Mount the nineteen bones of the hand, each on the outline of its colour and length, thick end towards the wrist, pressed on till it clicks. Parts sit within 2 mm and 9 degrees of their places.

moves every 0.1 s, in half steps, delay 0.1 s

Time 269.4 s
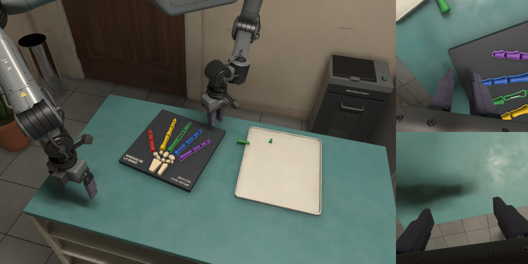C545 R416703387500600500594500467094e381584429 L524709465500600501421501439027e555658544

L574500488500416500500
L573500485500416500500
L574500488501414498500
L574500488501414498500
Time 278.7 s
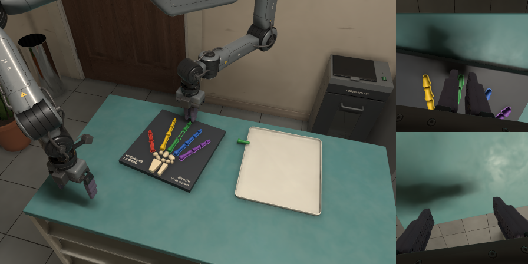C545 R416703387500600500594500467094e381584429 L500713476500600500589500455016e569659534

L536482481500462500500
L552492472500444500500
L565498465501430498500
L573502462501422498500
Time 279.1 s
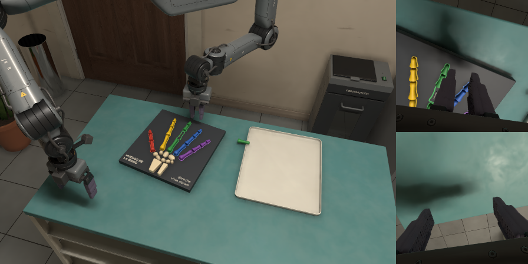C545 R416703387500600500594500467094e381584429 L507709471500600500598500482023e571659536

L576500459500418500500
L576500459500418500500
L575500460499418497500
L576500459499418497500
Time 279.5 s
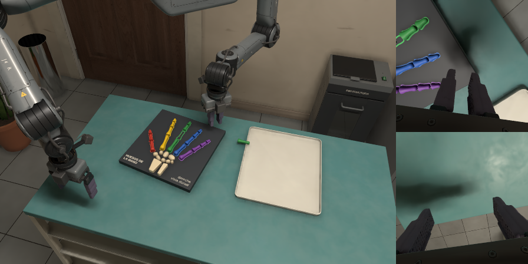C545 R416703387500600500594500467094e381584429 L524709463499600501590500543023e573659538

L576502459500422500500
L570506463500426500500
L555512470498440499500
L539518478498456499500
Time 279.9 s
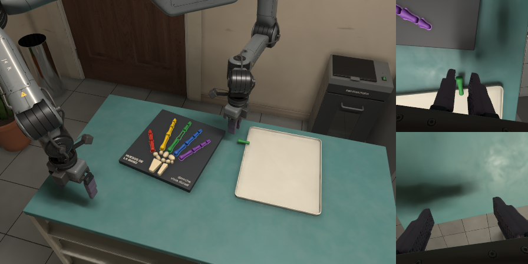C545 R416703387500600500594500467094e381584429 L541709454499600501549500587023e573659537

L524522487501474498500
L513522494501488498500
L505516498500496500500
L500508500
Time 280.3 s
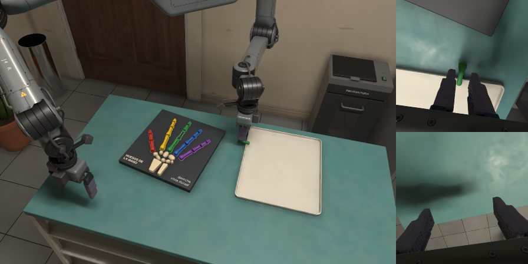C545 R416703387500600500594500467094e381584429 L547714451500600500527500596023e571659536

hold
L500500500
hold
hold
L497508501
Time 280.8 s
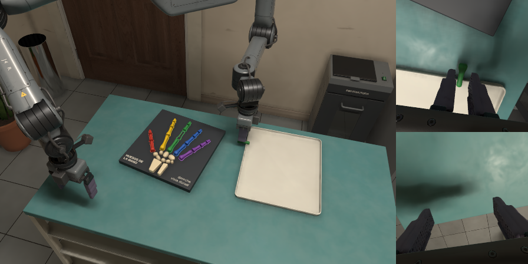C545 R416703387500600500594500467094e381584429 L547715451500600501527500596023e570659536

L496518501
L496524501500502500500
L498524499
L498518499
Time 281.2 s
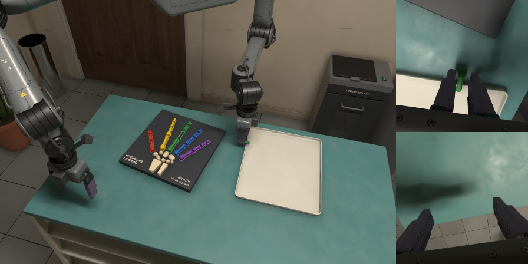C545 R416703387500600500594500467094e381584429 L546718451500600501528499596023e568659536

L500512500
L500506500
hold
L500500500
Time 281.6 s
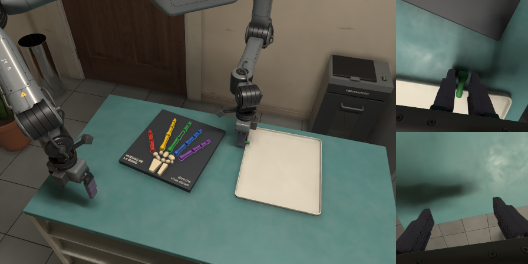C545 R416703387500600500594500467094e381584429 L546721451500600500528500596023e566659537

L500500500500500500477
hold
hold
hold
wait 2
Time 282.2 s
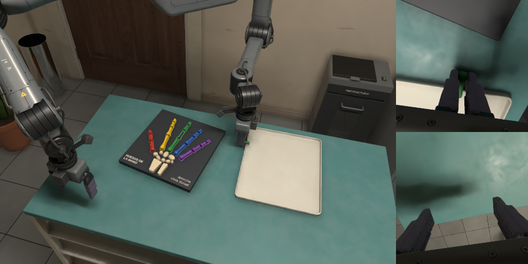C545 R416703387500600500594500467094e381584429 L546721451500600500528500596014e566659537

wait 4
L500498500
L500494500
L497488501
L496486501
L490486503
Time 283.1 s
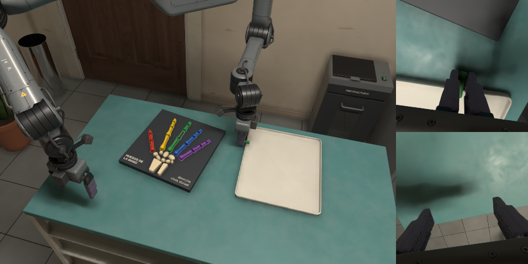C545 R416703387500600500594500467094e381584429 L546720451500600501528500596014e567659537

L483486505
L477490507
L472494507
L470498508
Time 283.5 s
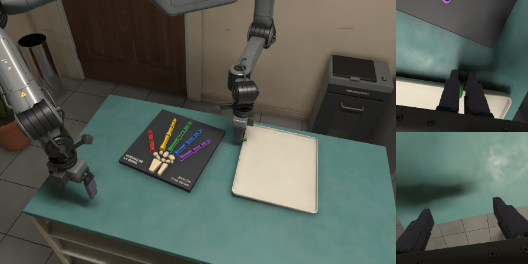C545 R416703387500600500594500467094e381584429 L543718452500600501528500596014e569659536

L470498508
L470498508
L470498508
L474500508
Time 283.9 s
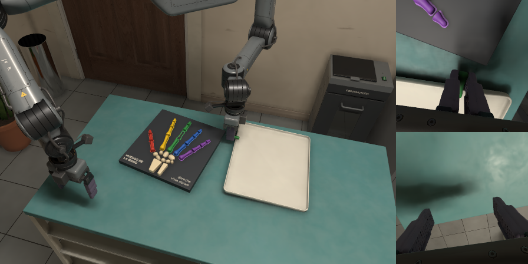C545 R416703387500600500594500467094e381584429 L536717454500600501528500596014e570659535

L479500505
L484498503
L490498503
L495498502
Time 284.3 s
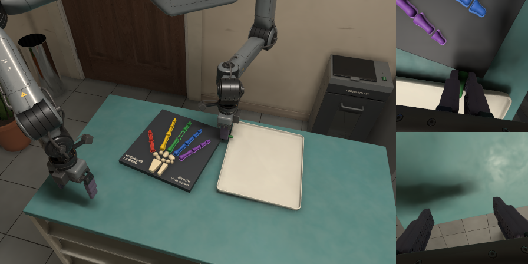C545 R416703387500600500594500467094e381584429 L531717455500600500528500596014e570659534

hold
hold
hold
L500502500
L498504499
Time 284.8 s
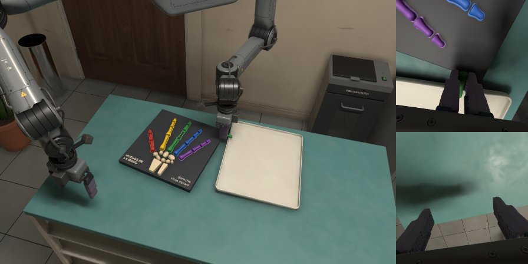C545 R416703387500600500594500467094e381584429 L530717456500600501528500596014e570659534

L498504499
L500504500500502500510
L499502502500502500505
hold
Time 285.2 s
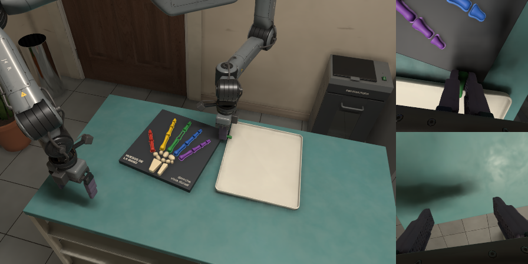C545 R416703387500600500594500467094e381584429 L530718456499600500528500596014e569659534

hold
hold
hold
hold
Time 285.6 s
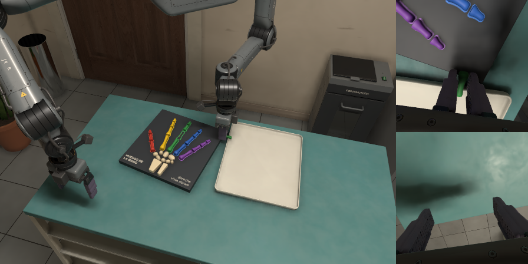C545 R416703387500600500594500467094e381584429 L530718456499600500528500596019e569659534

L502496501
L504492499
L510490497
L515492494
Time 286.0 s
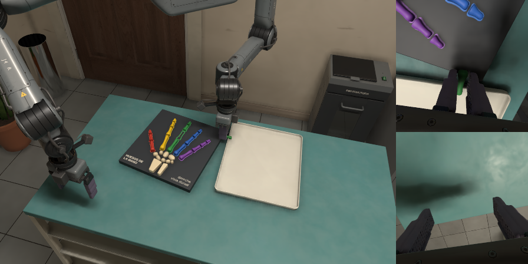C545 R416703387500600500594500467094e381584429 L530718456500600500528500596019e570659534

L517496493
L519500494
L514502496
L507502498
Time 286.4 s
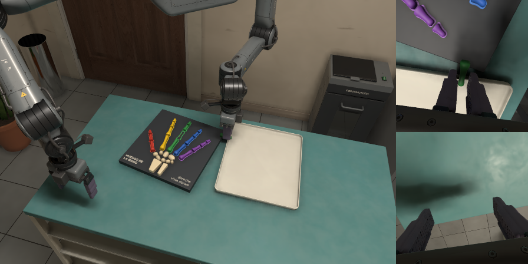C545 R416703387500600500594500467094e381584429 L534717455500600500528500596019e570659535

hold
hold
hold
L500504500
L500508500
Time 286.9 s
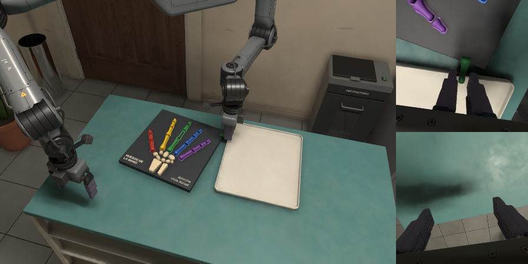C545 R416703387500600500594500467094e381584429 L535717454500600500528500596019e570659535

L500508500
L500506500
L501506503
L501506503
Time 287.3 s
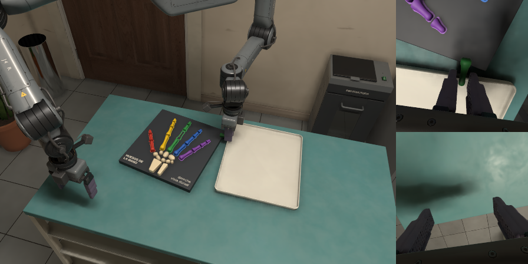C545 R416703387500600500594500467094e381584429 L535718454500600500528500596019e569659535

L501506504
L502508505
L502510505
L502512507
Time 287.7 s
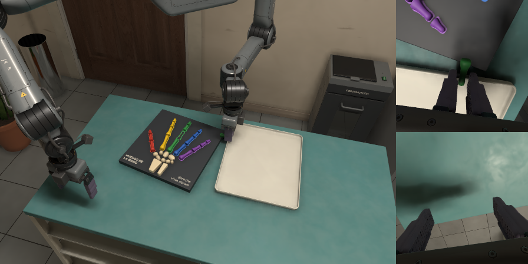C545 R416703387500600500594500467094e381584429 L535719454499600500528500596018e569659536

hold
hold
hold
hold
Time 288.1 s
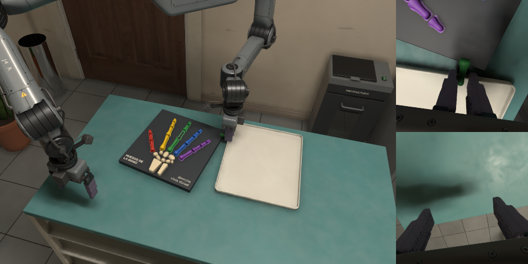C545 R416703387500600500594500467094e381584429 L535719455500600500528500596019e569659536

hold
hold
hold
hold
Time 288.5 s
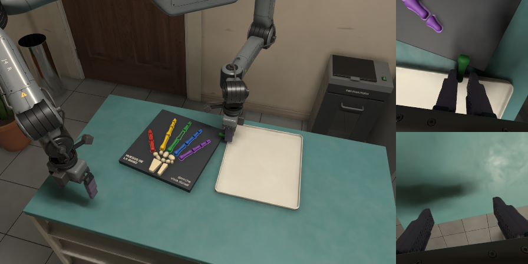C545 R416703387500600500594500467094e381584429 L535720455500600501528500596019e569659536

hold
hold
hold
L501498498
L499494496499498497500
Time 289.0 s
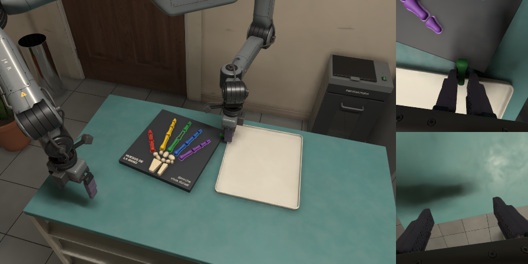C545 R416703387500600500594500467094e381584429 L535720455500600500528500596019e569659537

L499488497499494497500
L496486501500490500505
L493486502500488500500
L493488502500490500500
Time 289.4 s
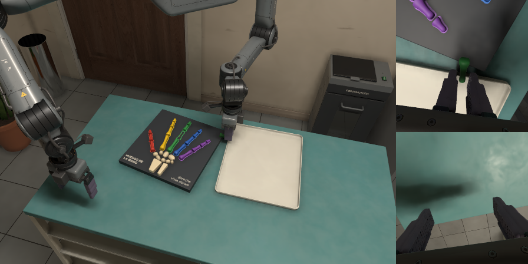C545 R416703387500600500594500467094e381584429 L535718455501600500523500597019e571659535

hold
hold
hold
L498500499503498510500
L498502499504498520500
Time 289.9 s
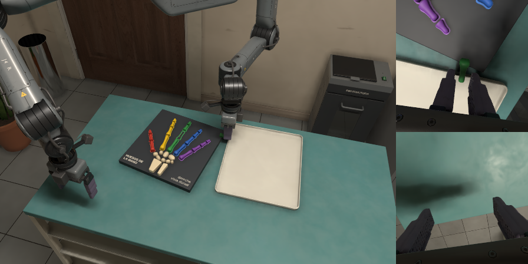C545 R416703387500600500594500467094e381584429 L534716455501600500520500598024e572659534

L497506501503498527500
L500510500505496527500
L502512501506496525500
L500512500504498520500
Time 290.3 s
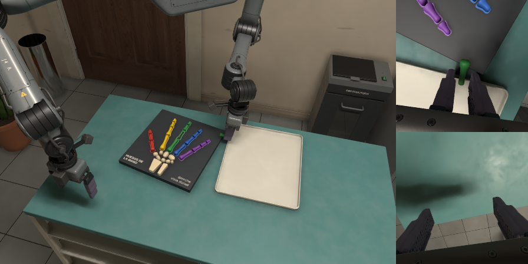C545 R416703387500600500594500467094e381584429 L534718455482598503517500598024e552658541

L499510502502498511500
hold
L502502501
L503502499498500499476
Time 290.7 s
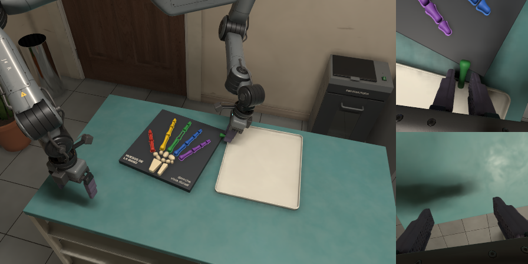C545 R416703387500600500594500467094e381584429 L534720455472596505516500599024e541656540

hold
L500502500
hold
hold
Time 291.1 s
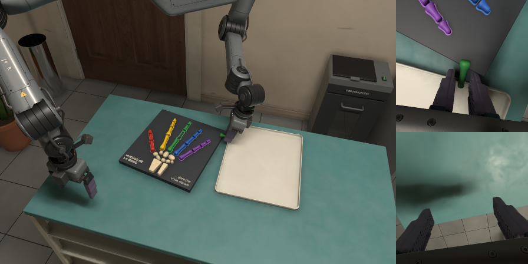C545 R416703387500600500594500467094e381584429 L534720455472596504516500599024e540656540

hold
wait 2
L500498500
L500494500501500498500
L501488498500500494500
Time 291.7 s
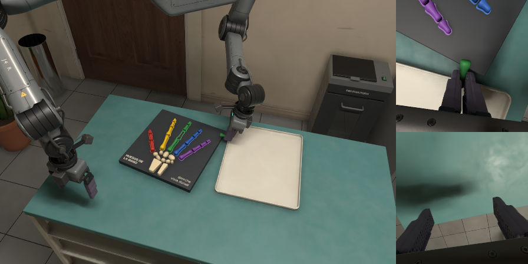C545 R416703387500600500594500467094e381584429 L534720455472596504516500599009e541656540

L501486498498500487500
L501486498496500480500
L500484500496500475500
L500486500496502475500
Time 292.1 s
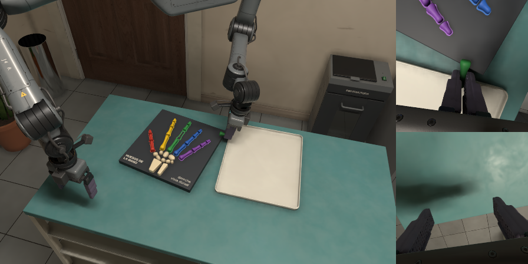C545 R416703387500600500594500467094e381584429 L534717455482598503516500599009e552658541

L500490500495500477500
L499494502497500484500
L499496502499500491500
hold
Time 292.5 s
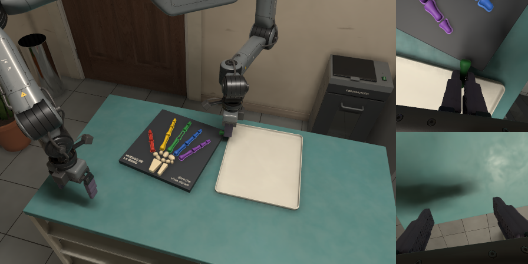C545 R416703387500600500594500467094e381584429 L534714455499600500517500599009e572659534

hold
hold
hold
hold
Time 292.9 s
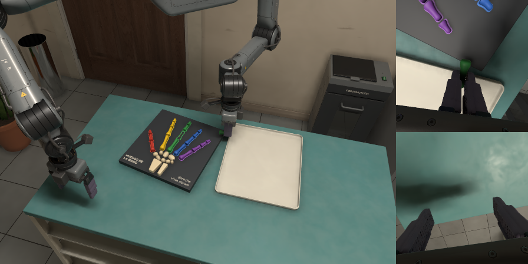C545 R416703387500600500594500467094e381584429 L534714455500600500516500599009e573659533

L497494501500498500500
L491488501500492500500
L476482502500478500500
L456478504500464500500
L434480507500446500500
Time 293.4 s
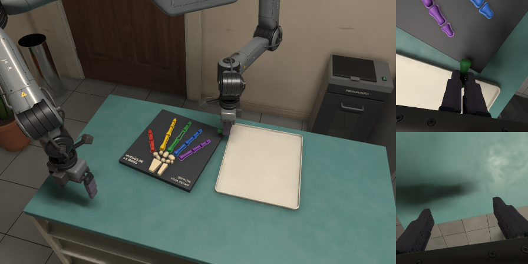C545 R416703387500600500594500467094e381584429 L531712456500600500508500600009e575659531

L418488510502430501500
L409496511502424501500
L407498512500420500500
L409500513500422500500
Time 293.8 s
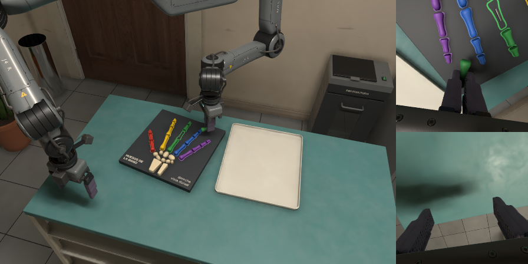C545 R416703387500600500594500467094e381584429 L514709457501600501459500591009e572659519

L416502511499426502500
L429506509499440502500
L447512505500456500500
L471518505500472500500
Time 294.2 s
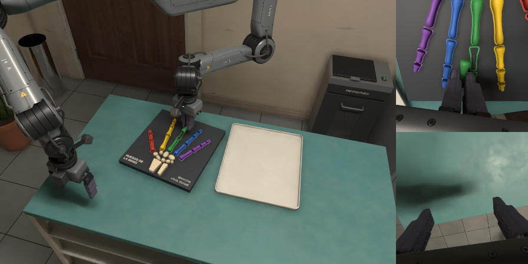C545 R416703387500600500594500467094e381584429 L496710460500600500418500557009e561658510

L486518504500486500500
L496514501
L501508498
hold
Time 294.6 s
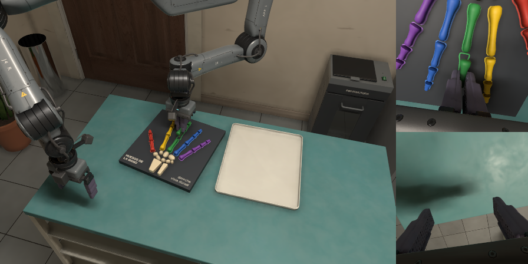C545 R416703387500600500594500467094e381584429 L491713460500600501411500545009e555658511

hold
hold
hold
L500506500
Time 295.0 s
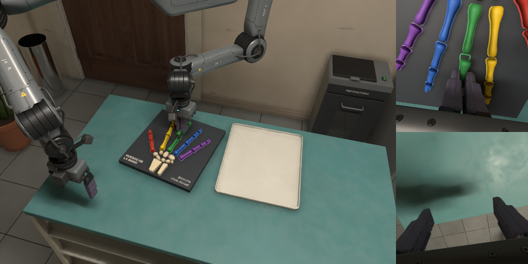C545 R416703387500600500594500467094e381584429 L492714460500600500411500545009e555658512

L500512500
L499512497
L499512497
L500512500
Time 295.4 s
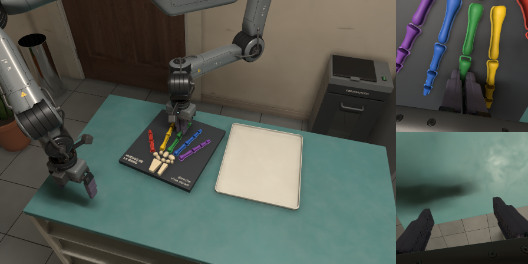C545 R416703387500600500594500467094e381584429 L491716460500600501411500545009e553658513

L500510500
L500506500
L500506500
hold
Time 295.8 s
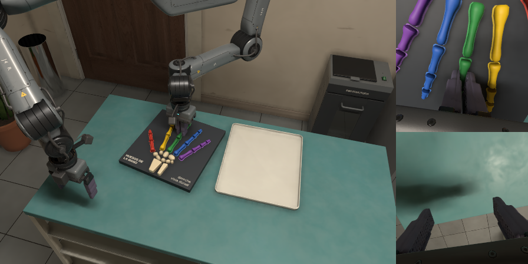C545 R416703387500600500594500467094e381584429 L492718460500600500411500545009e551658515

hold
L503508503
L505514504
L506518506
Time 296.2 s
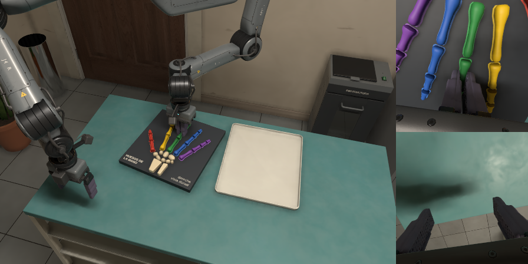C545 R416703387500600500594500467094e381584429 L491718460500600500411500545009e551658516

L506520506
L508522507
hold
L505512504
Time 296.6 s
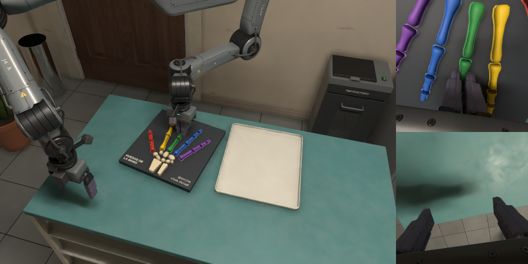C545 R416703387500600500594500467094e381584429 L492719460499600499411499545009e551658517

L501502503503500497510
L499500502503500499508
hold
hold
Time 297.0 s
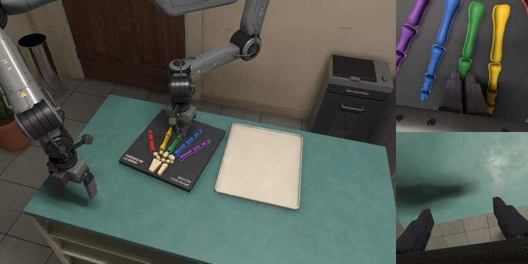C545 R416703387500600500594500467094e381584429 L492719460500600500411500545009e551658516

hold
L500500500
L501500498
hold
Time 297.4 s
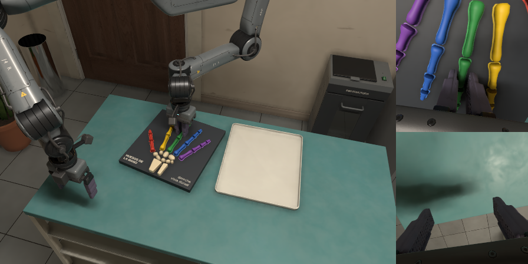C545 R416703387500600500594500467094e381584429 L491719460500600501411500545017e551658516

hold
L500492500
L500484500
L501472498
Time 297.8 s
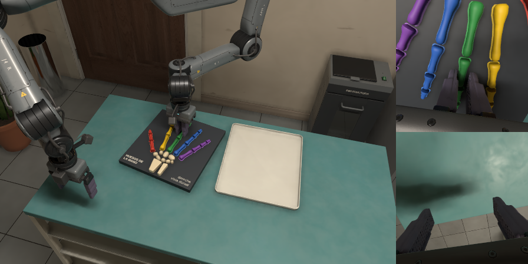C545 R416703387500600500594500467094e381584429 L491717460500600501411500545017e551658516

L503460499500500500506
L512448489
L522440478
L539436461
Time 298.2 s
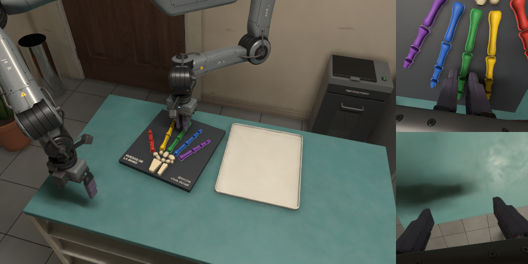C545 R416703387500600500594500467094e381584429 L493707458500600500411500545019e558657508

L553436444
L563442435
L566448432e533492480
L558460442e518502504
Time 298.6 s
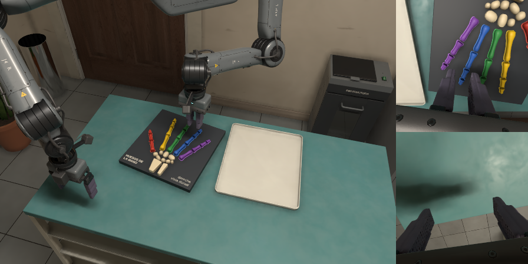C545 R416703387500600500594500467094e381584429 L505694446500600500411500545023e568654497

L545472456e504506514
L526486473e498504512
L513496488e499500504
L504500495
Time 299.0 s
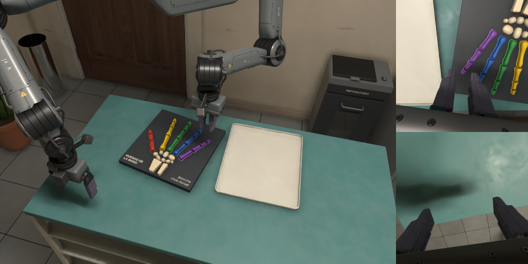C545 R416703387500600500594500467094e381584429 L514688437500600501411499545023e570655498

hold
L500500500
hold
L500502500
L502508501
L504518499500498500500
